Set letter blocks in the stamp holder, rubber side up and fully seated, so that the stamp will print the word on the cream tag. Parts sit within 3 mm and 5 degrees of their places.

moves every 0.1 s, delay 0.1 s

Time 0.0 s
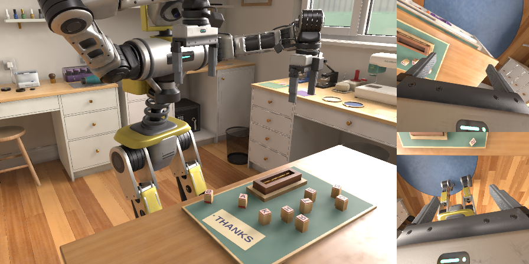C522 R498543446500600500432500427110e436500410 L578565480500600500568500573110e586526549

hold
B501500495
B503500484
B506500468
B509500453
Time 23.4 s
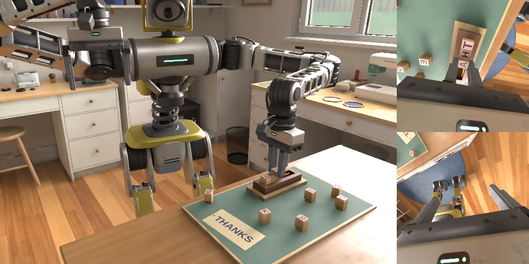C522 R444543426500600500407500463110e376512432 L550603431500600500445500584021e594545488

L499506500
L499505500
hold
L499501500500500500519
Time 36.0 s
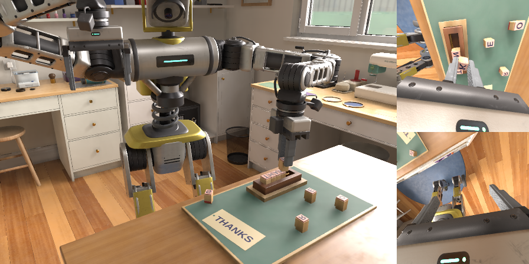C522 R444543426500600500407500463110e376512432 L556594432500600499538499408021e597543494

L506511511500486500500
L502512504500494500500
L501509501
hold
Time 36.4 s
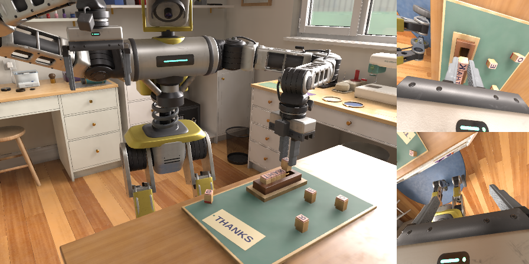C522 R444543426500600500407500463110e376512432 L559598436500600499555499416021e598544497

L500501500
hold
hold
L499501499
L498503499501501500500
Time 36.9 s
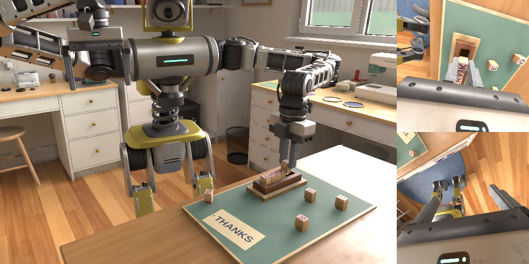C522 R444543426500600500407500463110e376512432 L559599436500600500555500416021e598545497

L498505499
L499505499
L500505499
L500503499
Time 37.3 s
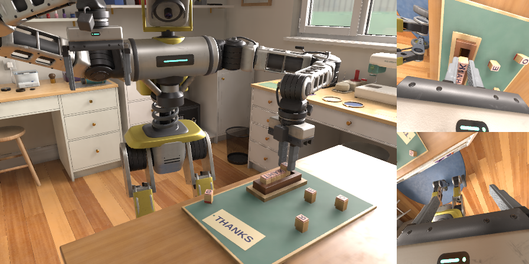C522 R444543426500600500407500463110e376512432 L558601436500600500554500416021e598546496

L500503499
L500504499
L500505500
L500506500
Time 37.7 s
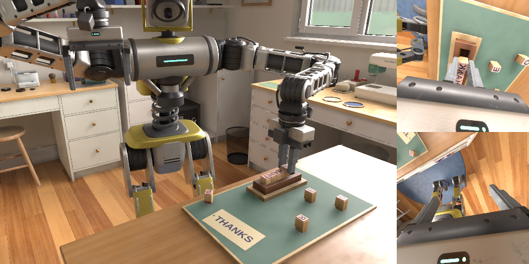C522 R444543426500600500407500463110e376512432 L558602436500600501554501416021e597546496

L500506500
L500504500
L500503500
hold
L500502500500500500519
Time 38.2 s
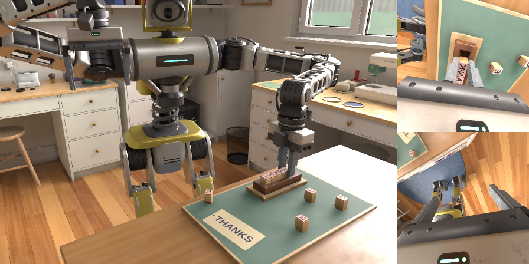C522 R444543426500600500407500463110e376512432 L558604436500600500554500416021e597547496

hold
L500501500
hold
hold
hold
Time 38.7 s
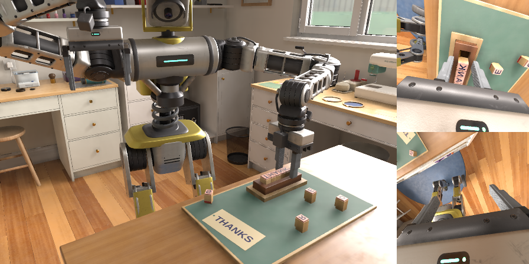C522 R444543426500600500407500463110e376512432 L558605436500600500554500416040e597547496

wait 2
L500495500
L499491500
L495486499500502500500
L489484497500505500500
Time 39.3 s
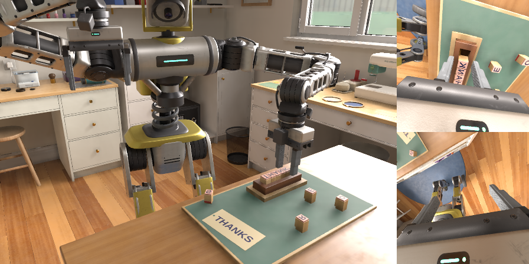C522 R444543426500600500407500463110e376512432 L557601436500600500553500415040e597546495

L477488492500510500500
L464493487500516500500
L454497484500521500500
L448499483500523500500
